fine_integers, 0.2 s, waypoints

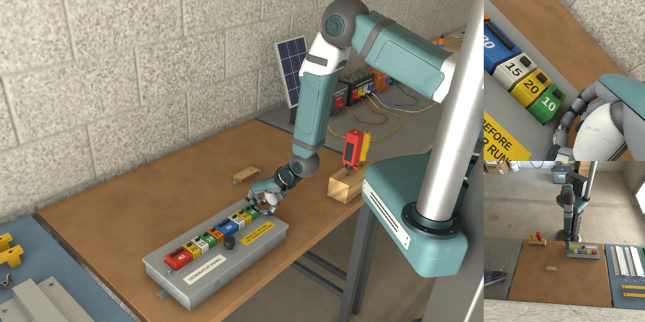R 419 333 849, 0 0 -100, 76 66 0, 1, tips 18 34 106, 19 57 108, 6 43 69. Base. Camera -533 564 1588, 85 -15 -50, -16 -99 2
41920,33285,84902,-13047,-28578,-55,76,1792,3450,10628,1897,5713,10779,645,4338,6948,0,0,0

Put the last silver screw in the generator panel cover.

41812,33388,84787,-12933,-28641,-47,0,1813,3563,10578,1930,5580,10712,642,4338,6938,3,0,5
